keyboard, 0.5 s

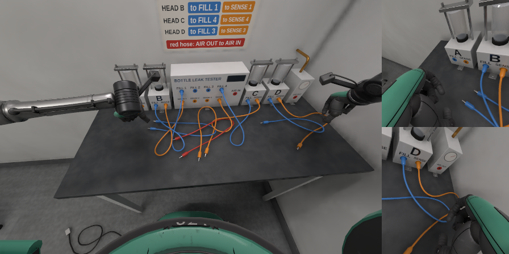R 504 366 342, 4 99 -11, 55 8 83, 13, tips 18 27 106, 17 67 107, 6 44 74, -10 40 66, -21 39 59. L -192 375 352, 15 96 22, 82 0 -57, 14, tips 17 -27 107, 17 -67 108, 6 -44 74, -10 -40 66, -21 -39 59. Base. Head 0 47. Camera 1354, 0 78 63, 100 0 0

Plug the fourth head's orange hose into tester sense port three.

R> d39 f31 s24 k13 q18 j9 x1
